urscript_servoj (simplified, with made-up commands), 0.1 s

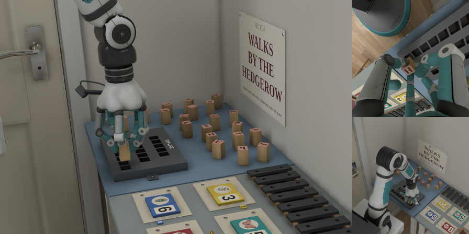R joints -3 16 136 -1 28 12, 421 19 73, 0 -1 -100, 99 -14 0, 16, tips 0 -23 146, 26 -9 108, 7 10 146, -7 10 147, -26 -8 108. Torso joints 670. Camera 107 -1126 559, 33 88 -34, 93 -37 -6
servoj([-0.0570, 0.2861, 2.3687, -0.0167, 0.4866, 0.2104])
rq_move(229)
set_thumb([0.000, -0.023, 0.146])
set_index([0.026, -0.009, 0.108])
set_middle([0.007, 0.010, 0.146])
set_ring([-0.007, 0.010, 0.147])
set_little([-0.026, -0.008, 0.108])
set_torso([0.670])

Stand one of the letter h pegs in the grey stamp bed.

servoj([-0.0593, 0.3264, 2.3648, -0.0181, 0.4494, 0.2128])
rq_move(253)
set_thumb([0.000, -0.014, 0.141])
set_middle([0.004, 0.003, 0.142])
set_ring([-0.004, 0.003, 0.143])
set_little([-0.026, -0.008, 0.109])
